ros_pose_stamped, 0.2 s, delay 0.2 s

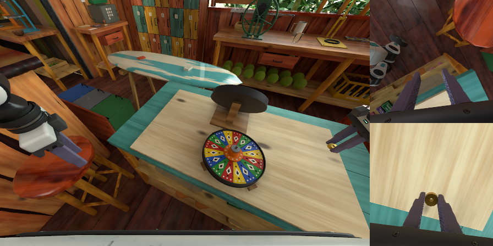R 420 -633 97, 1 -1 -100, 96 -29 1, 29. L 330 348 183, 0 0 -100, 72 70 0, 50. Base. Head 0 49. Camera 148 0 557, 66 0 -75, 0 -100 0
right_pose: {position: {x: 0.4205, y: -0.6330, z: 0.0971}, orientation: {x: 0.802, y: 0.597, z: 0.001, w: 0.004}}
right_gripper: {position: 0.0289}
left_pose: {position: {x: 0.3304, y: 0.3483, z: 0.1830}, orientation: {x: -0.389, y: -0.921, z: 0.000, w: 0.000}}
left_gripper: {position: 0.0504}
base: {forward: 0.0000, left: 0.0000, turn_left: 0.000}
head: {pan: 0.002, tilt: 0.851}

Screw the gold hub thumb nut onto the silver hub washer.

right_pose: {position: {x: 0.4188, y: -0.5561, z: 0.1130}, orientation: {x: 0.699, y: 0.715, z: -0.001, w: 0.001}}
right_gripper: {position: 0.0004}
